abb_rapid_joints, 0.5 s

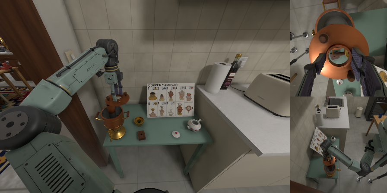R joints -72 109 70 86 -109 -111 69, 685 224 337, 0 0 -100, 100 1 0, 56. Torso joints 600. Base. Camera 244 10 647, 82 9 -57, 11 -99 0
MoveAbsJ [-72.0,108.9,69.8,85.7,-108.8,-110.6,69.0], vmax, fine, tool0;
g_MoveTo 56.3;
Set_torso [599.8];
Set_base [0.0,0.0,0.0];

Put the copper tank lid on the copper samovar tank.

MoveAbsJ [-75.6,109.2,71.0,84.3,-108.0,-110.1,94.8], vmax, fine, tool0;
g_MoveTo 40.9;
